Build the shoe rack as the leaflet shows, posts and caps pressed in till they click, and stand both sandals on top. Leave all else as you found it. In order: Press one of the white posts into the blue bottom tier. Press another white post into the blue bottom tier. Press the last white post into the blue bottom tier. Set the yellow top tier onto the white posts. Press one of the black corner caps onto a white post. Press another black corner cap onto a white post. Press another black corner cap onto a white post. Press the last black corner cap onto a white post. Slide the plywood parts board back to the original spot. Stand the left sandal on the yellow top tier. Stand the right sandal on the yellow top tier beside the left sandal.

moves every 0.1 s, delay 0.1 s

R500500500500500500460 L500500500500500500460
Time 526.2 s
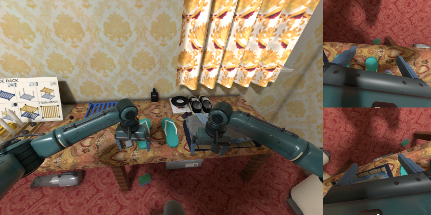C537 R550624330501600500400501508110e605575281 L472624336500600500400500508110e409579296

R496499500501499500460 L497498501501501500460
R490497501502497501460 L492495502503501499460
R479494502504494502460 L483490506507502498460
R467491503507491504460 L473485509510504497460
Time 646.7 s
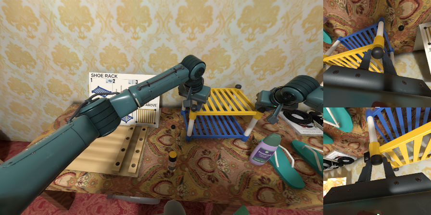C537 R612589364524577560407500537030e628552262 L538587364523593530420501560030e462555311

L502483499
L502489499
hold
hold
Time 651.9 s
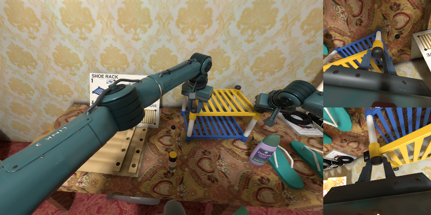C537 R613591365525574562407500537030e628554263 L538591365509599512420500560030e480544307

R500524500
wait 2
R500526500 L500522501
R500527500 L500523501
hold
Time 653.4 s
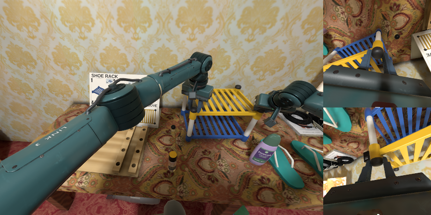C537 R612591364525575562407500537030e628554262 L538591364508599511420500560030e480544306

R500505500 L500496501
L500498500
hold
hold
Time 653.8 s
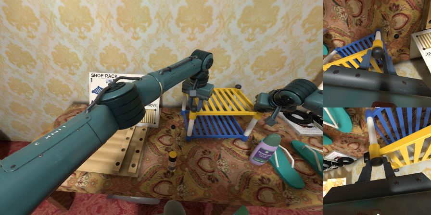C537 R612591364524576561407500537030e628554262 L538589364508599511420500560030e480543306

L501499500
L501496500
L500495500
L500496501
hold
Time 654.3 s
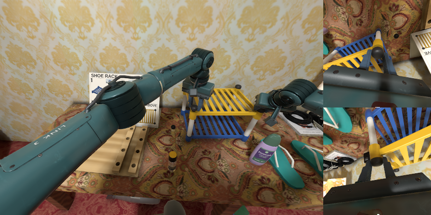C537 R612591364524576561407500537030e628554262 L538588364508599511420500560030e480542306

hold
L500504500
L500507500
L500508500
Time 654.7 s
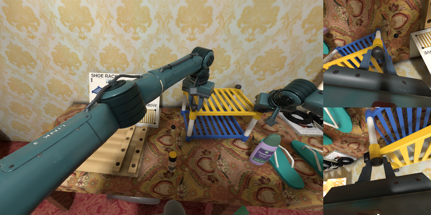C537 R612591364524576561407500537030e628554262 L538588364508599511420500560030e480543306

L500507500
L500506500
L500505501
hold
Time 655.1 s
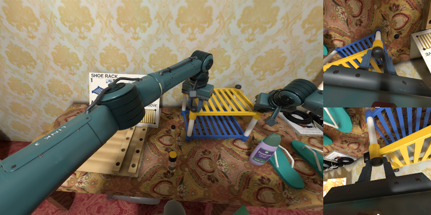C537 R612591364524576561407500537030e628554262 L538590364508599511420500560030e480544306

L500502500
hold
hold
L500499500
